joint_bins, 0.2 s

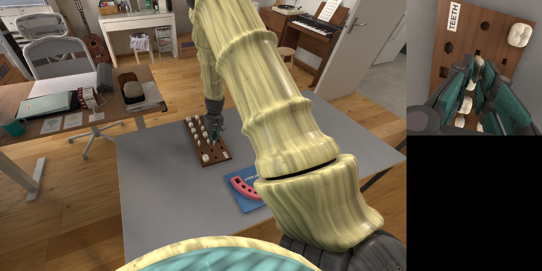R joints 124 6 -19 104 32 -24 -31, 693 -428 105, 0 0 -100, 24 97 0, 13. Torso joints 738. Base. Head -30 45. Camera 121 -41 809, 61 -35 -71, -50 -87 0

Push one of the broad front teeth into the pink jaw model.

137 128 119 139 140 127 135 0 129 128 128 128 128 128
